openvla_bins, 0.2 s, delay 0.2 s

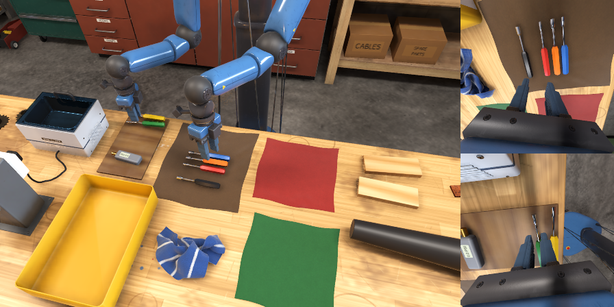R -358 -143 1238, 4 62 78, 14 -78 61, 17. L -64 -7 1015, 10 72 69, 60 -60 54, 34. Camera 1799, -4 -62 -78

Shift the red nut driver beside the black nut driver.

128 128 128 128 128 128 45 114 130 143 135 107 110 54
